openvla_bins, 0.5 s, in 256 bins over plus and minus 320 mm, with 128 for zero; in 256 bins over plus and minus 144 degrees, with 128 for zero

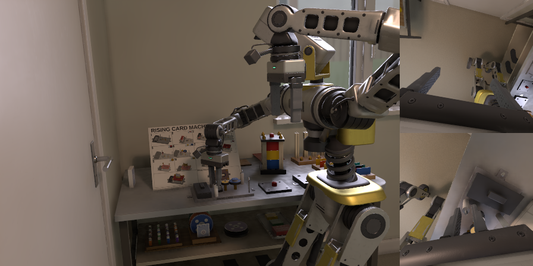R 64 200 1369, 5 98 19, -73 -9 68, 24. L 198 -46 780, 6 98 19, -14 -18 97, 110. Base. Camera 1293, -6 -98 -19

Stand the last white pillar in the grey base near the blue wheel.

126 75 125 126 129 128 66 128 128 128 128 128 128 255 128 128 128
